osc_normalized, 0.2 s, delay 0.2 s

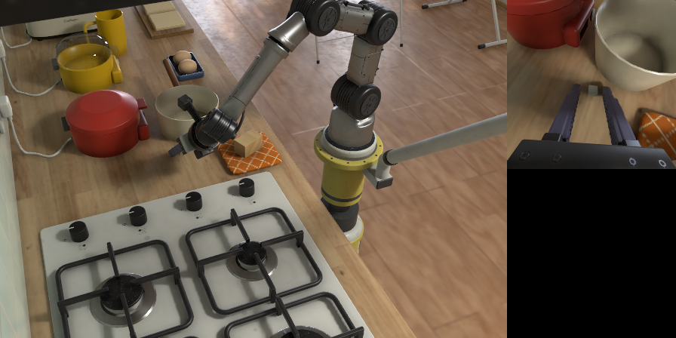R 418 -68 18, 19 -68 -71, -97 -26 0, 35. Camera 644 949 849, -28 -70 -66, -93 37 1

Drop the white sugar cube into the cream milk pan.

[0.000, 0.000, 0.000, 0.000, 0.000, 0.000, 0.70]
